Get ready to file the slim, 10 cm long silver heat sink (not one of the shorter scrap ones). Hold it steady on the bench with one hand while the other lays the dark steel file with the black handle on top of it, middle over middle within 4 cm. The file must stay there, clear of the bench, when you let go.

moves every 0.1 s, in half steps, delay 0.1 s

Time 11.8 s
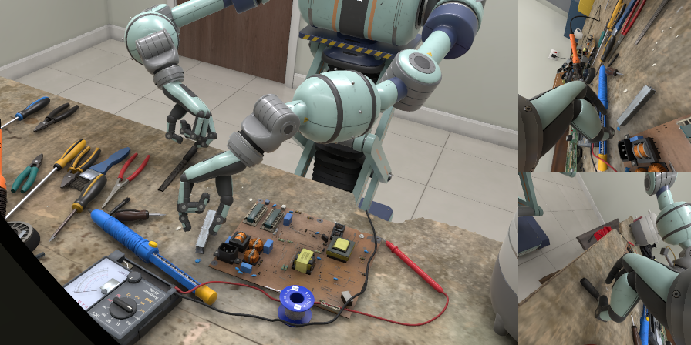C534 R476652498487591460595500467015t517526606i517568608m506543574r490540566e447623603 L489649429493587451599499484016t515475624i515431625m506457574r490460566e584603494

hold
R500512497 L511508507498498501500
R501528494498498501500 L511522507500496503500e477504513
R501536494 L511530507e477502516
R500536497 L511524507e471502515
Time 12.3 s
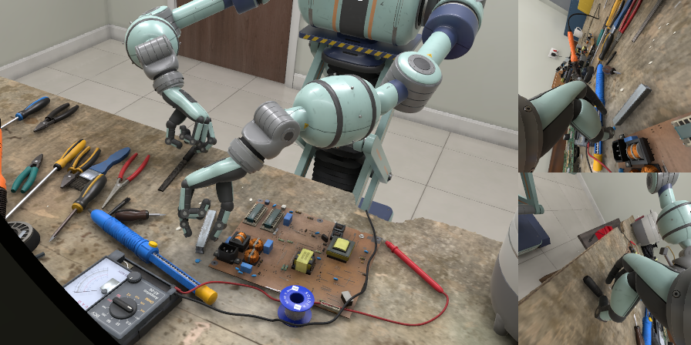C534 R475656497486590459595500468015t517526606i517568608m506543574r490540566e448624602 L489653429493587451599500485016t515475624i515431625m506457574r490460566e584604494

R501530502 L510520510
R502520503 L510516513
R501510504
hold
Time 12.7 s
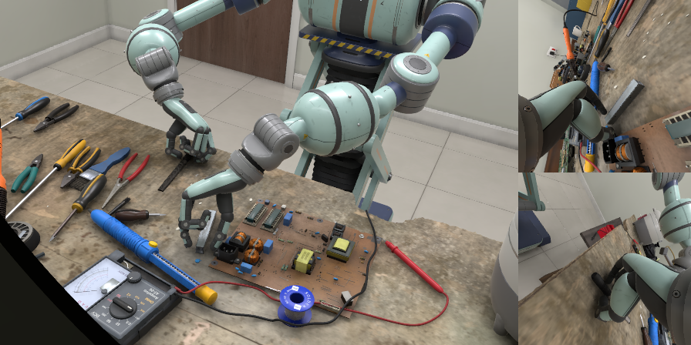C534 R475661497487590459595500468014t517526606i517568607m506543574r490540566e449626603 L489657429493587451599500485016t515475624i515431625m506457574r490460566e584604494

Rt501500500
hold
R501506504i500500502
R501502504t501500501 L509496511500498500500t500496500i500504500
R501500504t501501501 Lt500493500i500508500
R500498503t500505500i500496501 L509494511t500495500i500505500
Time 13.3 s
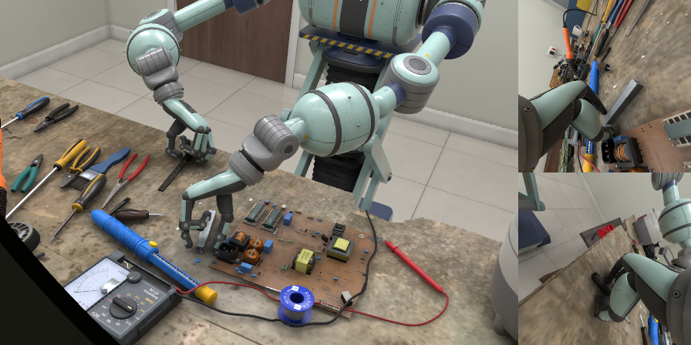C534 R476660497487590459595499468014t517526607i517568608m506543574r490540566e449626603 L489658429493587451599500486012t515472624i515434625m506457574r490460566e584605494

R500496503i500495500 Lt500496499i500504499m500500499r500500499
Ri501495500 Lt500501500i500501500m500499500r500500501
Rt500502500i501495500 Lt500499501i500503501
Ri501495500 Lt500499501i500503501m500500501r500500501
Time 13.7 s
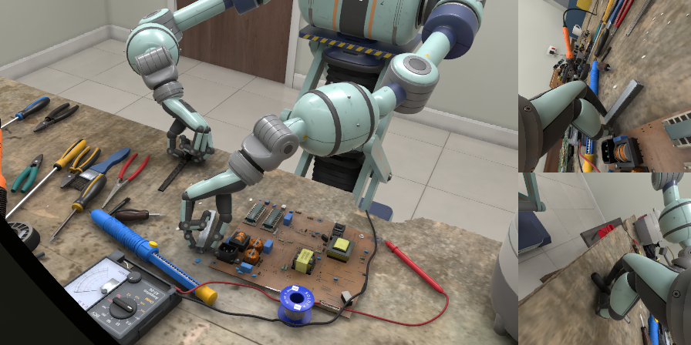C534 R475660497487590459595500468007t517531606i518563608m506543574r490540566e449626603 L489658429493587451599500486007t515469624i516438625m506456574r490460566e584604494

Rt500502500i500495500 Lt500497501i500503500
Rt500503500i500495500 Lt500497500i500504499
Rt500503500i500495500 Lt500493498i501508498m500500498r500500498
Rt500500499i500498499 Lt501490497i502511497m500500497r500500497
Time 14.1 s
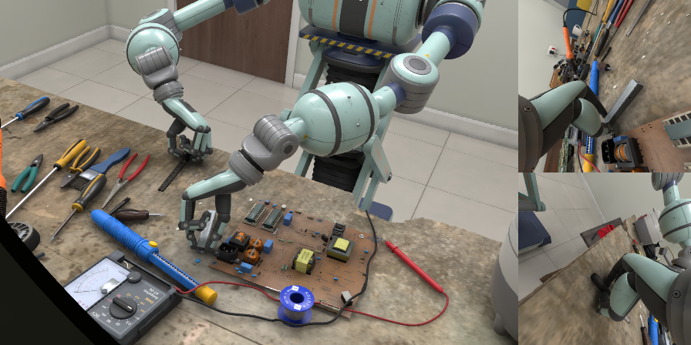C534 R475660497486590459595500468003t517533607i518558609m506543574r490540566e449626603 L489658429493587451599500486004t515468625i516441626m506457574r490460566e584604494

Rt501503498i501496497m500500498r500500498 Lt500493498i501508498m500500497r500500497
Rt501506496i501494495m500500497r500500497 L509496511t500495498i501507498m500500497r500500497
R501496502m500500497 Lt500496499i500505499m500500497r500500497
R502486503t500507497i501493497m500500497r500500497 Lt500497499i500504499m500500497
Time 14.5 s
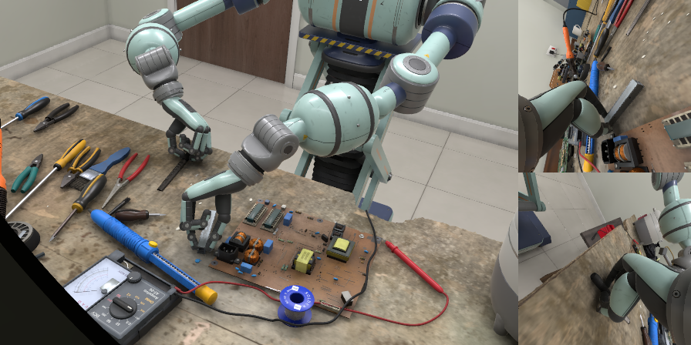C534 R475660497486590459595500468002t518533606i518558608m506543571r490540563e449626603 L489658429493587451599500486003t515467624i516443626m506456571r490460563e584605494

R502474503m500500497r500500497 Li500502499r500499499
R501460502t500504498i501494498m500500497 Lt500497499m500500501
R501450502t500502499i501496498m500500497r500501497 Lr500500501
R501450502t500503499i501495498m500500497 Lm500500502r500500502
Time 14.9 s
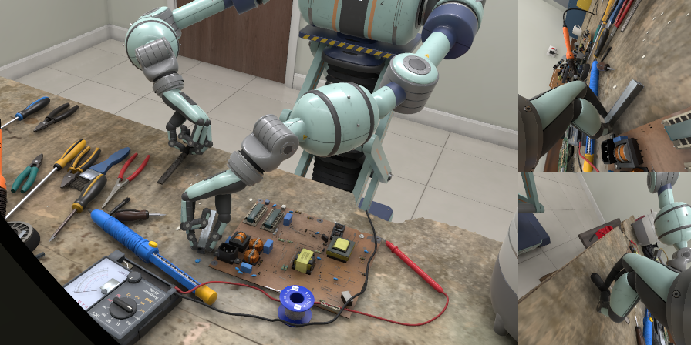C534 R475654497486590459595500468002t518534606i518558608m506543568r490540560e448624602 L489658429493587451599500486004t515468624i516442626m506456569r490459561e584605494

R501458502t500504498i501495497m500500497r500501498 Lt501494499i501505499r500500501
R501474502i501494497r500501498 Lt501492498i501508498m500500498r500499499
Rt500505497i501493496m500501498 Lt501491498m500500497r500500497
Rt500506497r500501498 Lt501494499i501507498m500500497r500500497
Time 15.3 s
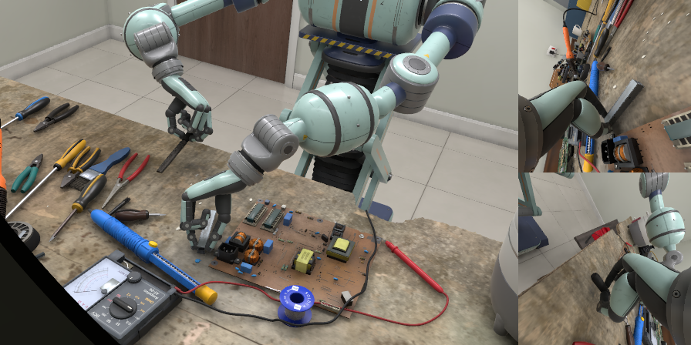C534 R475648497486590459595500468002t518533607i518558608m506543565r490542557e447621601 L489658429493587451599500486003t515467624i516442626m506456569r490459562e584605494

Ri502492496r500501499 Lt501495499i501505498m500500497r500499498
Rm500501499 Lt501496499i501504499m500500499
Lt501497499i500503499m500500501r500500501
Li500502499m500500502r500501502
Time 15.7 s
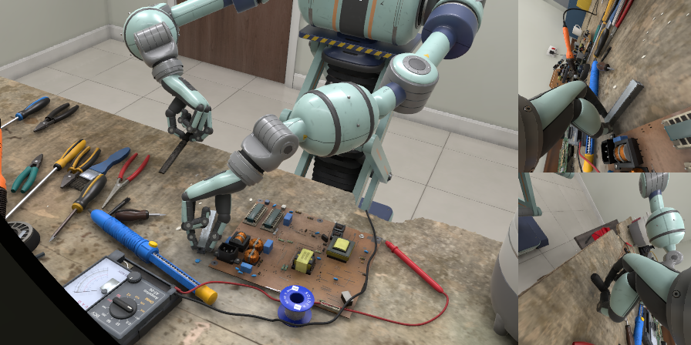C534 R475648497487590459595500468002t517533606i519557609m506545563r490543556e447621601 L489658429493587451599500486003t515468624i516442626m507456567r490458559e584605494

Lt501498499m500500503r500501503
Lm500500503
Lt501496499i501504499r500500502
R510496497500498500500 Lt501491498i501508498m500500499r500500499
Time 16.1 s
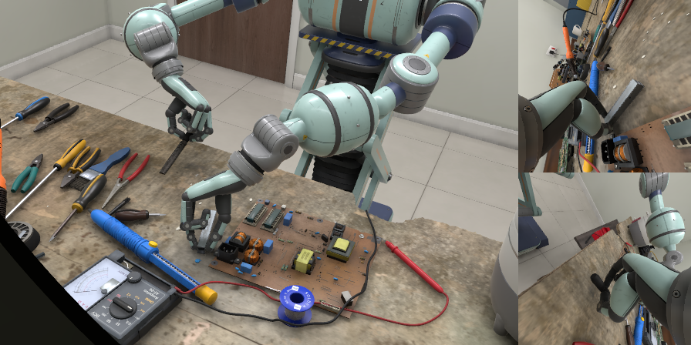C534 R475648497487590459595500468003t517533606i519557609m506545563r490543556e447621601 L489658429493587451599500486004t516468624i516442625m507456570r490459562e584605494

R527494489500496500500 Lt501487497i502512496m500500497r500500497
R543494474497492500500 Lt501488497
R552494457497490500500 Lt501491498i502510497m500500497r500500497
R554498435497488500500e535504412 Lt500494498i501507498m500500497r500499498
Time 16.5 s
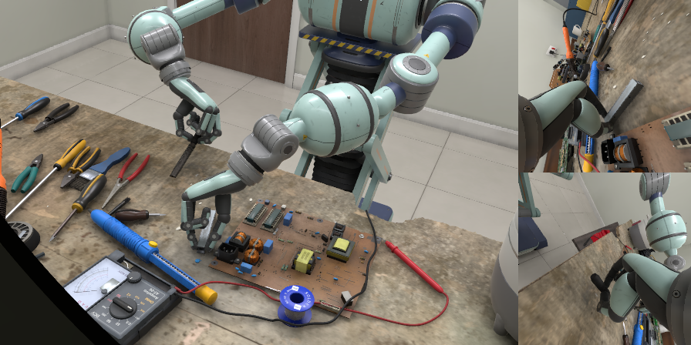C534 R482647493488590458596499472003t517533606i519557609m506545563r490543556e449622597 L489658429493587451599500486002t516467624i516443625m507456568r490459559e584605494

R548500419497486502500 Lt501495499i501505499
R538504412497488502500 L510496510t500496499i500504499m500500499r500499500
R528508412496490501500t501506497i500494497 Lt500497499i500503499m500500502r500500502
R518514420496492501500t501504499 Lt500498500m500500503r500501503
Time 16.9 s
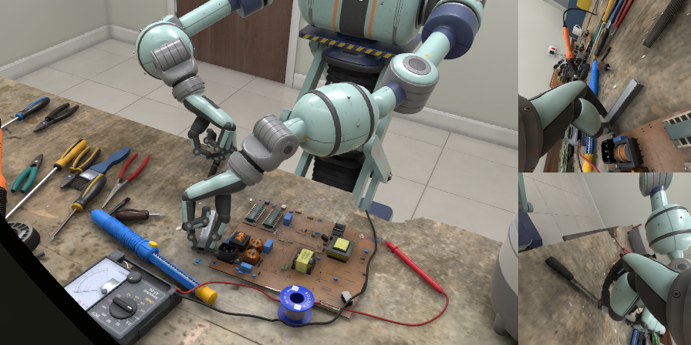C534 R491648476492589456598499481000t517538604i520551605m506545563r490543556e456622580 L489658429493587451599500486003t516467624i516442626m507456565r490458558e584605494

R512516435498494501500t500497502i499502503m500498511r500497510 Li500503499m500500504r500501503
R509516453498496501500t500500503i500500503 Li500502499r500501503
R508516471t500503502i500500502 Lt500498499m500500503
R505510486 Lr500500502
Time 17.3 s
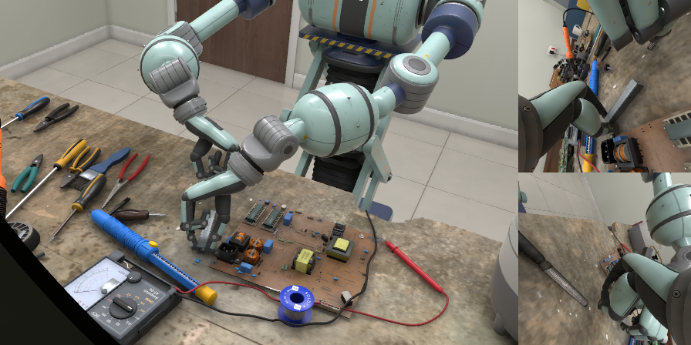C534 R494652462494589455599499485000t518538607i519551608m506543573r490540565e466621565 L489658429493587451599500486004t515468625i516442626m507456570r490459562e584605495

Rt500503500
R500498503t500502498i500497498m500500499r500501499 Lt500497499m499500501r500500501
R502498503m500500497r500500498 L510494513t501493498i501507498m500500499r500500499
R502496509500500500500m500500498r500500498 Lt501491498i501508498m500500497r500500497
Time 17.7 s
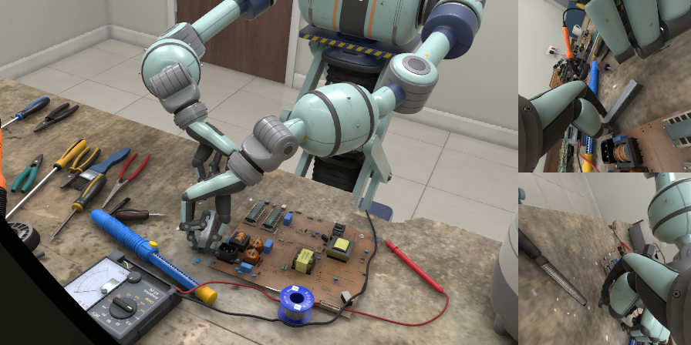C534 R494653461494589454599499485000t517540607i519552608m506543573r490540565e467621565 L489658429493587451599500486004t515468624i516442625m506456571r490459563e583605495

R501486527t500497500i500503499 Lt501491498i501509498
R498474550502500499500t500491500i499511500m500500502r500500501 Lm500500497r500500497
R497468571t500488500i498516500r500500502 Lt500493498i501507497m500500497r500500497
R496470586503498500500t500489502m500500502 Lt501495499i501505498m500500497r500499498
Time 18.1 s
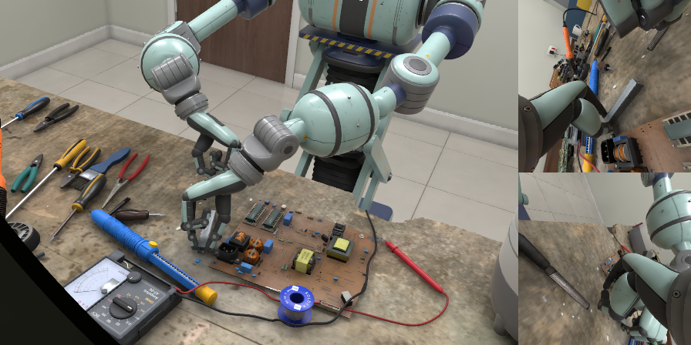C534 R493649470494589455599499485004t517532606i518561607m506543573r490540565e461622572 L489658429493587451599500486003t515467624i516443626m507456567r490459559e584605494

R497480594504498499500t500493501i499507500 Lt501496499i501504498m500500499
R496494592t500497500 Lt500497499i500503499m500500501r500500501
R496512576 Lt500497499m500500503r500500503
R497524558503498500500
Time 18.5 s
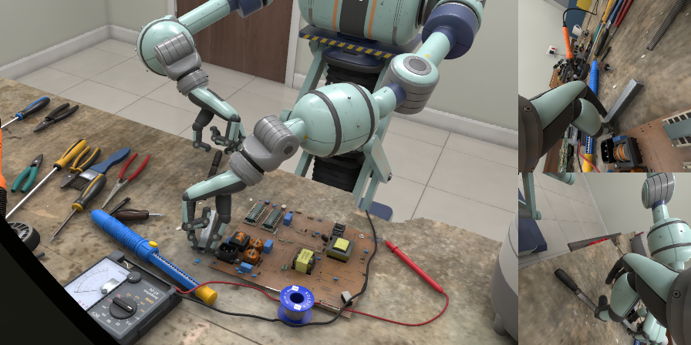C534 R492647486494590456599500486014t517526607i517568607m506543574r490540566e455623583 L489658429493587451599500486004t516468624i516442625m507456567r490459559e584605494

R500528536 Lt501495499i501505499
R500524520 Lt501494498i501506498m500500499r499500500
R502512509502500499500 Lt500493498r500500498
Lt500494499m500500498
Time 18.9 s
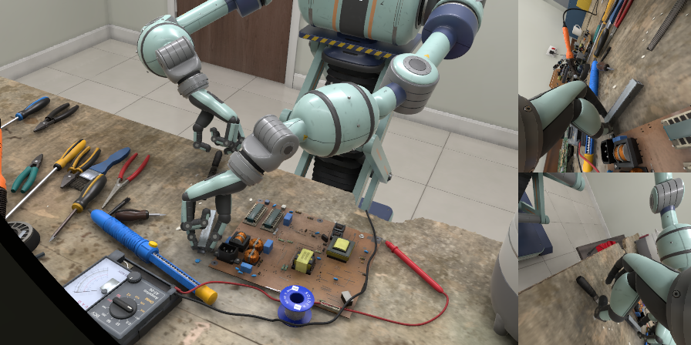C534 R492652492494590457599500487014t517526606i517568607m506543574r490540566e452626591 L489658429493587451599500486003t516467624i516442625m507456568r490458561e584605494

R501498502
Lt501491498i501508498m500500498r500499499
Lt501492498i501507498m500500498r500499498
Lt501494498i501506498
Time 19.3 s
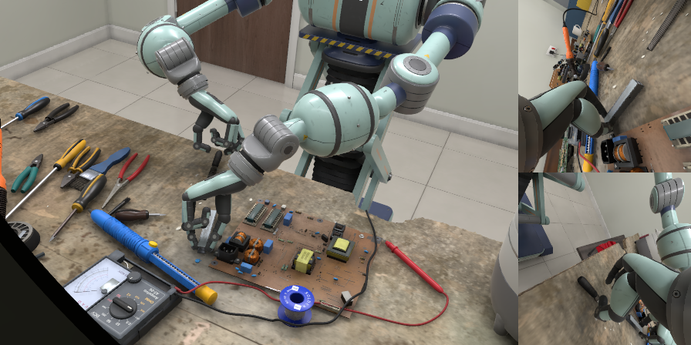C534 R492652492495590458599500487014t517526606i517568607m506543574r490540566e453626591 L489658429493587451599500486003t515467625i516443625m507456566r490458559e584605494

Lt501495499i501505499r500501500
Lt500496499i500503499m500500502r500501502
R500502503 Lt500497499i500502499m500500503r500501503
R498514504 Lt500498499i500502499m499500504r500501503
R498528504 Lm499500503r500501503
R499536506 Lt500496499i500504499
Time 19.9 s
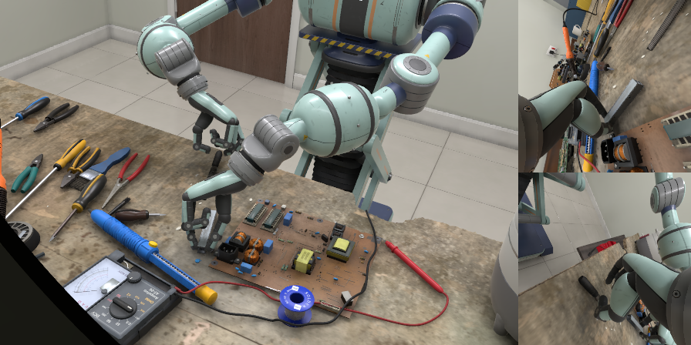C534 R491653492495590458599500487014t517526606i517568607m506543574r490540566e453626591 L489658429493587451599500486004t516468624i516442625m507456568r490459560e584605494

R501536504 Lt500492498i501508498r500499500
R501528504 Lt501490497i502510497m500500497r500499498
R501518502 Lr500500497
R500510503 Lt501492498i501508497r500500497
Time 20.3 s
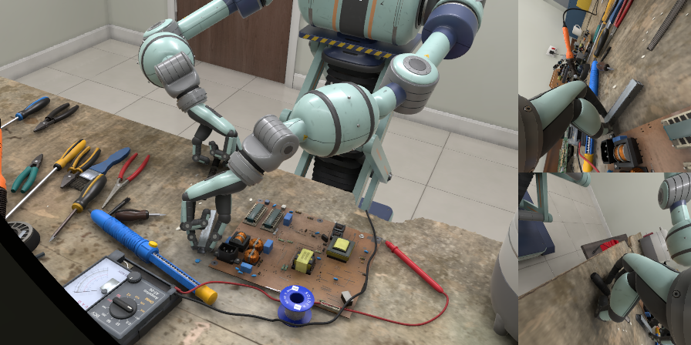C534 R491660493495590457599499487014t517526606i517567607m506543574r490540566e454629593 L489658429493587451599500486003t515467624i516443625m506456569r490459561e584605494

Ri500501501 Lt501494499i501507498m500500497
Lt501495499i501506498r500499498
Li501505499m500500499r500499500
Ri499501502 Lt500496499i500503499m500500501
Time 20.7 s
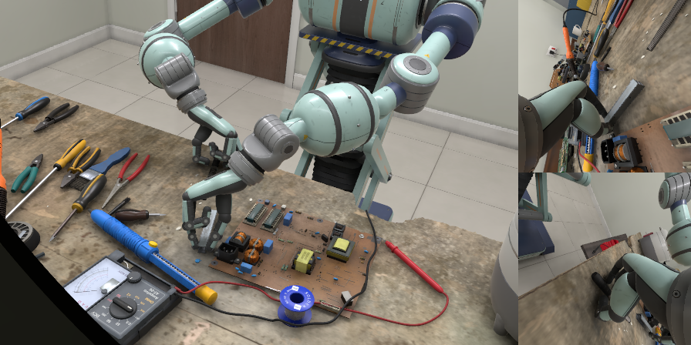C534 R491661492495590457599499486014t517526606i517568606m506543574r490540566e454630593 L489658429493587451599500486003t516468624i516443625m506456565r490458558e584605494

R501504504 Lt500497499m500500503r500500502
R501500504t501501501i500500502 Li500502499m500500503r500501503
R500498503t500505500i500496501 Lt500498499m500500504r500501503
R501496502 Lr500501503
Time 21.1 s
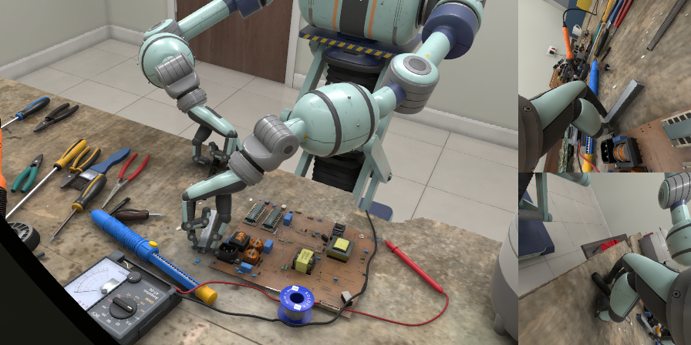C534 R491661493495590457599499486014t517526606i517568607m506543574r490540566e454629593 L489658429493587451599500486004t515468624i516442625m506456567r490458560e584605494

Rt500504500i500495500 Lt501494499i501505499r500500501
Ri501495500 Lt501490498i501508498m500500498r500500498
Ri501495500 Lt501489497i501510497m500500497
Rt500502500i500495500 Lt501491498i501509497r500500497
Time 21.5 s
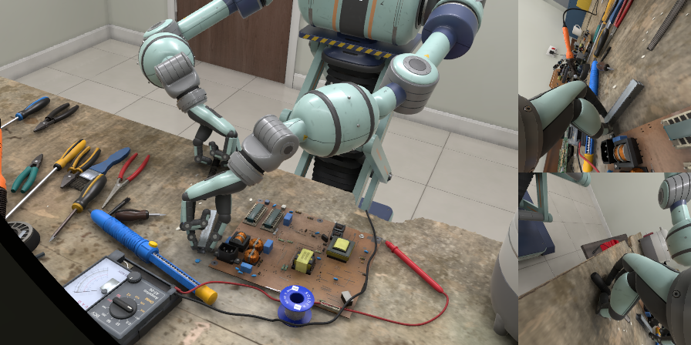C534 R491660493495590458599500487007t517531606i518563608m506543574r490540566e454629593 L489658429493587451599500486003t516467624i516442626m506456570r490459562e584605494

Rt500503500i500495500 Lt501494499i501507498m500500497r500499497
R500498503t500503500i500495500 Lt501496499i501505498r500499498
Rt500500499i500498499 Lt500496499i500504499m500500499r500499500
Rt501503497i501496497m500500498r500501498 Lt500497499i500503499m500500502r500500502
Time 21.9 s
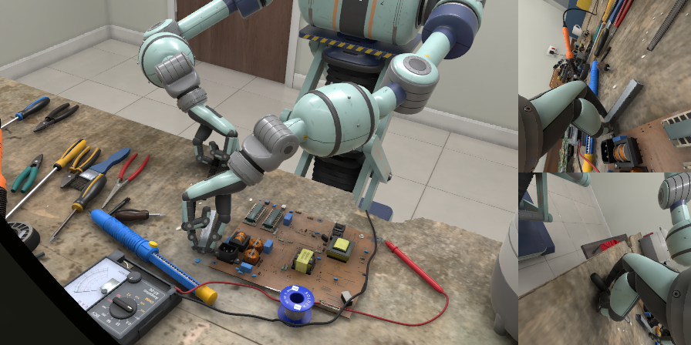C534 R491660493495590458599500487003t517533607i518558609m506543574r490540566e454629593 L489658429493587451599500486003t516468625i516443626m506456566r490458558e584605494

Rt501506496i501494496m500500497r500500497 Lt500497499i500502499m500501503r500501503
R501496502m500500497 Lt500498499m500501503r500501503
R502486503t500507498i501493497m500500497r500500497 Lm500500503r500501503
R502474503t500504499i501495498m500500497r500500497e500486480 Lt500497499
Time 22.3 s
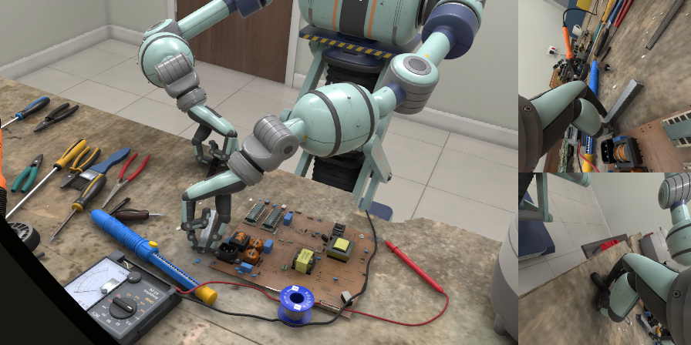C534 R491660493495590458599500487002t518533606i518558608m506543571r490540563e454629593 L489658429493587451599500486004t516468624i516442625m506457568r490459561e584605494

R501458502t500502499i501496498m500500497 Lt500492498i501507498m500500501
R500450500m500500497r500500497 Lt501489497i502510497m500500497r500499498
R501450502r500501498 Lt501488497i502511497r500500497
R502458503t500503498m500501498 Lt501489497m500500497r500500497
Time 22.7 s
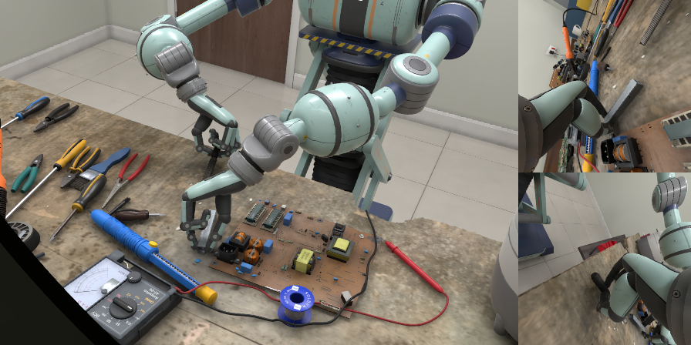C534 R491653493495590458599500487002t518533607i519558608m506543567r490540560e452626592 L489658429493587451599500486003t515467624i516443625m506456570r490459562e584605494

R502474503t500504498i501495497m500501498r500501499 Lt501491498i501509497m500500497r500500497
R501490502t500505498i501494497m500501498r500501498 Lt501493498i501507497m500500497
Rt500505497m500501498 Lt500495499i500505498m500499498r500499498
Rt500506497i501493496r500501498 Lt500496499i500504499m500500501r500499500
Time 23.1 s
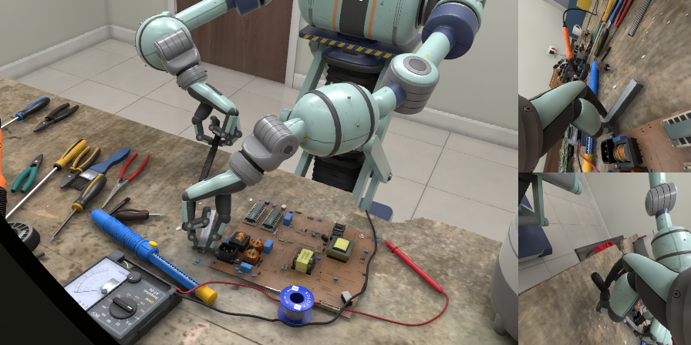C534 R491648493495590458599500487002t518533606i519558608m506544565r490542558e451623591 L489658429493587451599500486003t516467624i516443625m506456565r490459558e584605494

Rm500500499r500501499 Lt500497499i500503499m500500502r500500502
Rm500500499 Lm500501503r500501503
Lt500497499i500503499m500500503r500501503
Lm500500503r500501503
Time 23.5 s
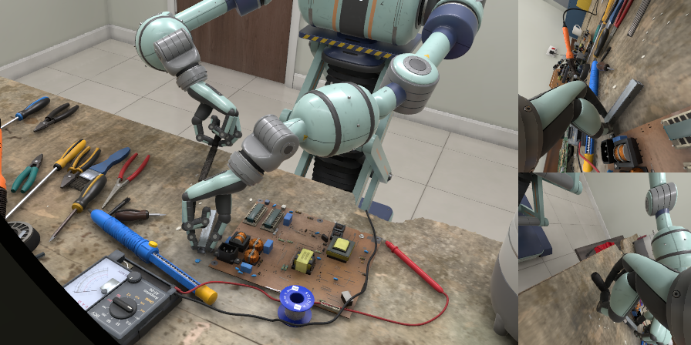C534 R491648493495590458599500487003t518533606i518558608m507545563r490543556e451623591 L489658429493587451599500486004t515468624i516442625m507456567r490458559e584605494

R502496499 Lt501493498i501506498m500500501r500500501
R502494480498498501500 Li501507498m500500499r500499499
R505494458 Lm500500497r500499498
R509496437498498501500 Lt500492498i501508498r500500497
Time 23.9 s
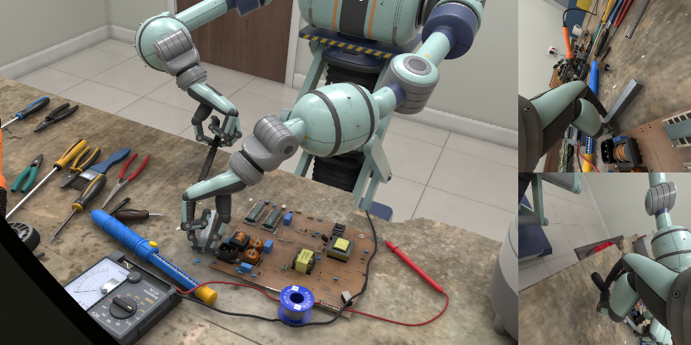C534 R491647491495590457599500487003t518533606i518558608m507545563r490543556e452623589 L489658429493587451599500486003t516467624i516442625m507456569r490459561e584605494

R511500423497496500500 Lm500500497r500499497
R512508417496496501500 Lt500493499i501507498m500499498
R509514417496496501500 Lt501494499i501506498
R506516429497498502500 Lt501496499i501505498m500500501r500500501
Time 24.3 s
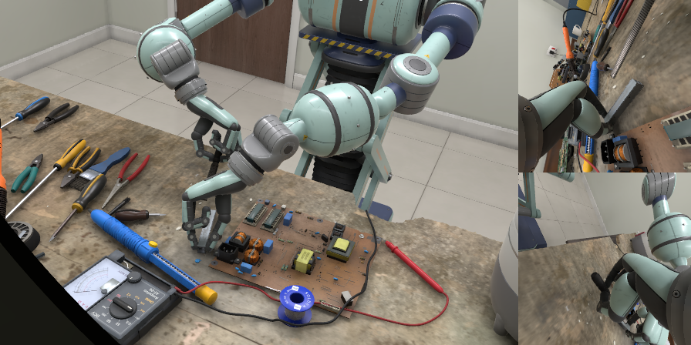C534 R493648475496590456599499490003t517533606i518558608m507545563r490543556e459622575 L489658429493587451599500486003t515467624i516443626m507456565r490458558e584605494

R504518444497498502500 Lt500497499i500503499m500501502r500501502
R500514462 Lm500501503r500501503
R500508477 Lt500497499i500502499m500501503r500501503
R501502492498500501500 Lt500498499m500500503r500501503
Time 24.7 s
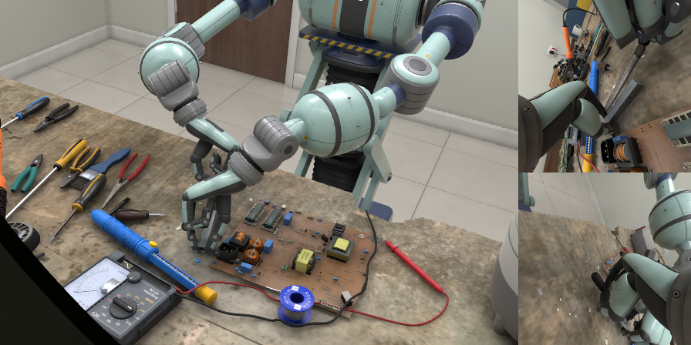C534 R494652462496589455600500492003t517533606i518558608m507545563r490543556e467621564 L489658429493587451599500486004t516468625i516442626m507456567r490458559e584605494

Li500502500m500500503
Lt500495499i500504499
Lt501491498i502509498m500500499r500500499
Lt501490498i502509497m500500497r500500497
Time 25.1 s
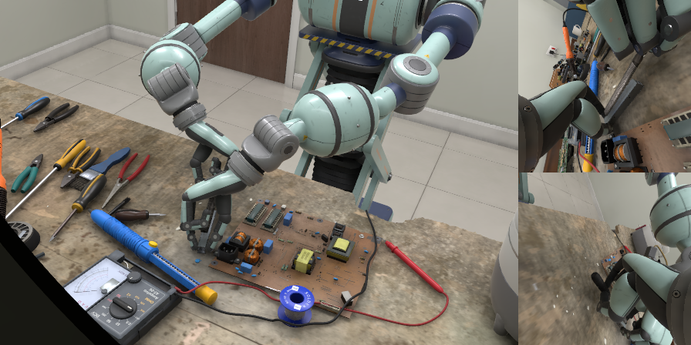C534 R494653461496589454600500492003t517533606i518558608m507545563r490543556e468621563 L489658429493587451599500486004t515468624i516442626m507456570r490459562e584605494

Lt500493498i501507497
Lt500495499i500506498m500500497r500499498
Lt500496499i500504499
R500498500 Lt500497499m499500500r500500501
